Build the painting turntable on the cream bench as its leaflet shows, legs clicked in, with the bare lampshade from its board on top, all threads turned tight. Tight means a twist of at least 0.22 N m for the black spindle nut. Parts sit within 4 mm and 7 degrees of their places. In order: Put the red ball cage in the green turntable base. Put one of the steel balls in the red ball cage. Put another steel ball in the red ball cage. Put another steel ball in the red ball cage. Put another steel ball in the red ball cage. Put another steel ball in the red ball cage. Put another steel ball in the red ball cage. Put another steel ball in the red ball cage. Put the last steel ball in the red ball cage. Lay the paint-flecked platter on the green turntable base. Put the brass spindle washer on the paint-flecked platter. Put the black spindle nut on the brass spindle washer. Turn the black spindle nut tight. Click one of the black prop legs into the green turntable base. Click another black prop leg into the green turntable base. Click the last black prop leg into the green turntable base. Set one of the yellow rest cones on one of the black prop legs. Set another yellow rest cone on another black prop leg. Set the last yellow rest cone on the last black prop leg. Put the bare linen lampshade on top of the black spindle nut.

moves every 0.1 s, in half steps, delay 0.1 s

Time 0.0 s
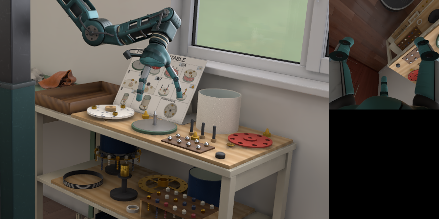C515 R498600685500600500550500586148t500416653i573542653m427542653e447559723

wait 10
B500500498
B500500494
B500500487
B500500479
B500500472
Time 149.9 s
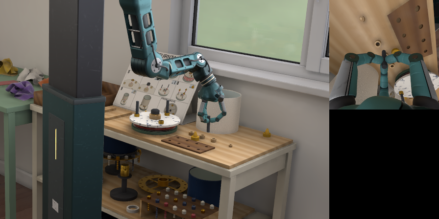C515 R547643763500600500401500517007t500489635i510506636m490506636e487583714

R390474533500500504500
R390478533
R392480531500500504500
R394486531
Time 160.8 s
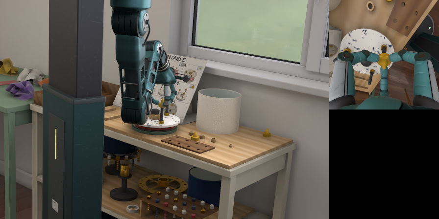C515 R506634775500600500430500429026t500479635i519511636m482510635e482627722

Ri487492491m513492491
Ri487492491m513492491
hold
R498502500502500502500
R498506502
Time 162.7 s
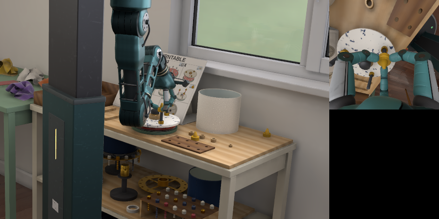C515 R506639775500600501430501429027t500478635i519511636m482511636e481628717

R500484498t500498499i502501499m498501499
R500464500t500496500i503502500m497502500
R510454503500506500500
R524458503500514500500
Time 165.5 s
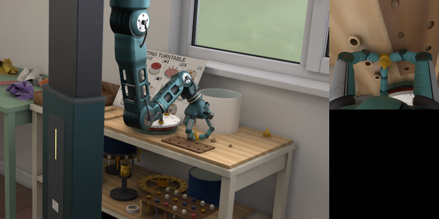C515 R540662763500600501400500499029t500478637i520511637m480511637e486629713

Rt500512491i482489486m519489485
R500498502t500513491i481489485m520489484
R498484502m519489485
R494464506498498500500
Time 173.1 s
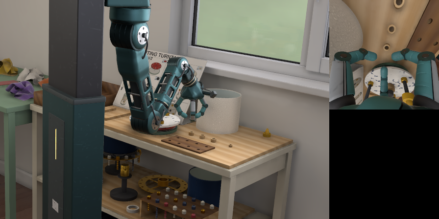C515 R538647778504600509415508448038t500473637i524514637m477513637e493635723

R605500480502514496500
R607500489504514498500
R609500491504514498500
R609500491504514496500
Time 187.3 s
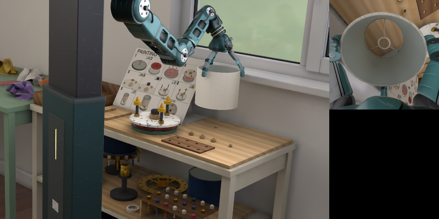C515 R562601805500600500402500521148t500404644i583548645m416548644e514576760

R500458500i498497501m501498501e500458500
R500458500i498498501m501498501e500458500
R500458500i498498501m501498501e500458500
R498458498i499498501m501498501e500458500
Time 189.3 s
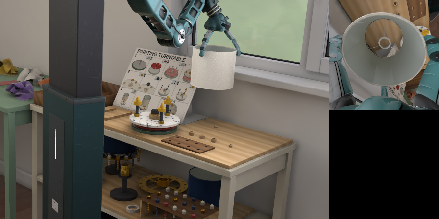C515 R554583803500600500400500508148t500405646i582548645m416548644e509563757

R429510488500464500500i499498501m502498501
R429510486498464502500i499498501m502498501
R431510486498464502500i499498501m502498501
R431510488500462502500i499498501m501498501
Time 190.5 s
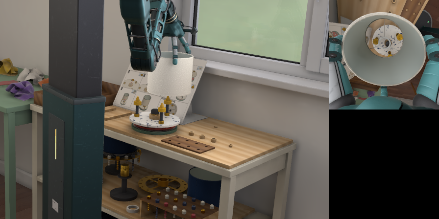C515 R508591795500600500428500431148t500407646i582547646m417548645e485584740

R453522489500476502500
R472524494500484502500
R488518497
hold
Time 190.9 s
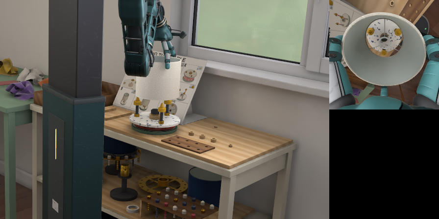C515 R500595793500600500439500421148t500407646i581547646m417548645e482587736

hold
hold
R502496498504500502500
R502496496508500502500
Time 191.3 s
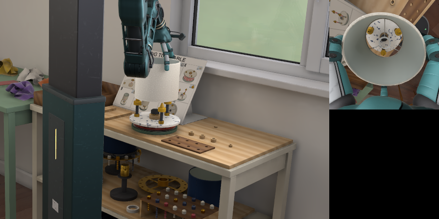C515 R499596793500600500439500421148t500407646i581547646m417548645e481587735

R502504496
R500514498
R500520500
R498522500
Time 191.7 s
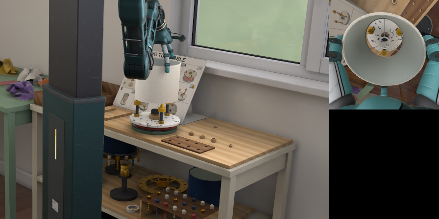C515 R500598793499600503439502421148t500407646i581547646m418548645e482588733

R500520500
R500518500m502498501
R500512500i498498502m502498501
Rm502498502
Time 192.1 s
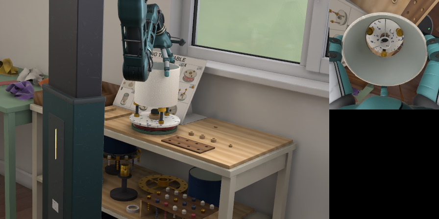C515 R499602793499600503439502421148t500407646i582548645m417548645e481590730

Ri497497502m502498502
Ri496497503m502498502
hold
Rt500502501i497498502m502498501
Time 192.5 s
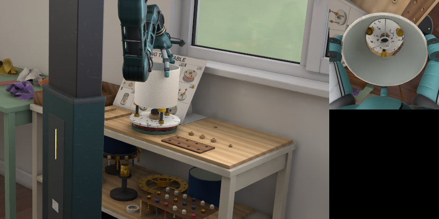C515 R499602793499600503439502421148t500406645i584548645m416548645e481590729

Rt500501500i499499500m501499500
Rt500499500i500500499m499500500
Rt500498499i501501499m498501499
Rt500498499i502501499m498501499
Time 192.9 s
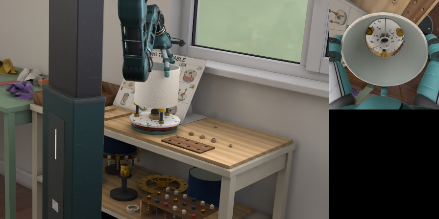C515 R499602793499600503439502421148t500405645i585549643m415549644e481590729

Rt500497498i502501498m498501498
Rt500493494i506503496m494503495
Rt500489491i508505495m491505494
hold
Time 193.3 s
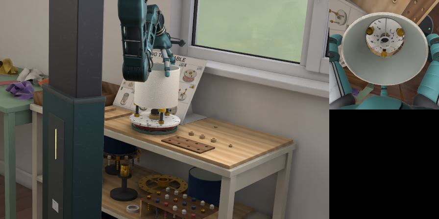C515 R499602793499600503439502421148t500397639i590552640m410552640e481590729

hold
Rt500498499
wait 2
R500498500
R500494500
R500478500
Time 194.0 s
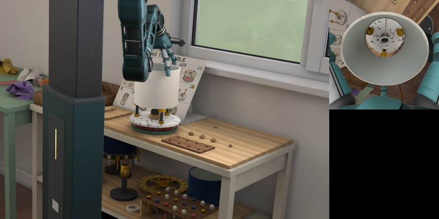C515 R499602793499600503439502421148t500392635i594554638m405555637e481590729

R502462500
R506450502500502500500
R518446505500504500500
R547448511500510500500
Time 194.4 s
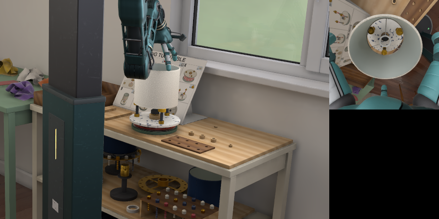C515 R500594793499600503438502421148t500392635i594554638m405555637e483586736

R575454517500516500500
R589460520500518500500
R589468520500518500500
R569476516500514500500
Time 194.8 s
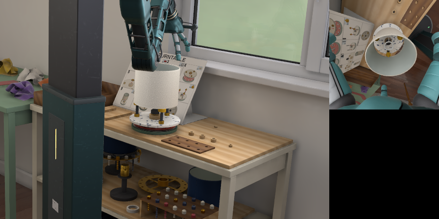C515 R515585796499600504430502428148t500392635i594554638m405555637e492580745

R545484511500510500500
R522492505500504498500
hold
hold
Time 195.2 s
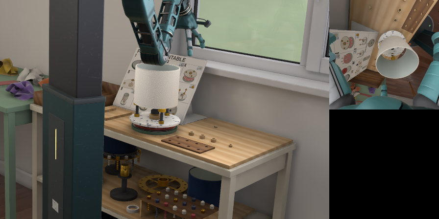C515 R524582798499600503426502433148t500392635i594554638m405555637e496577748

hold
hold
hold
hold
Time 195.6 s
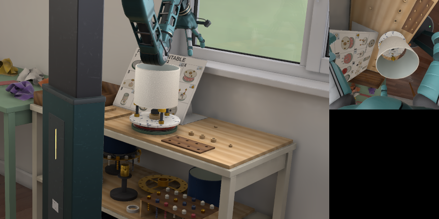C515 R524582798500600504426502433148t500392635i594554638m405555637e496577748

hold
hold
hold
hold
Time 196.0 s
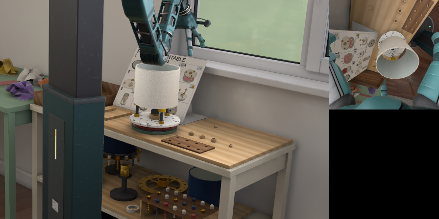C515 R524582798500600504426502432148t500392635i594554638m405555637e496577748

hold
hold
hold
hold
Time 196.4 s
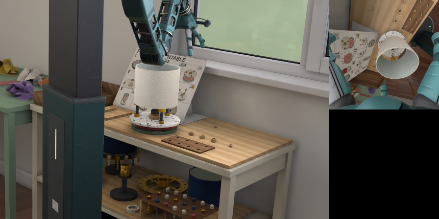C515 R524582798500600504426502432148t500392635i594554638m405555637e496577748

done
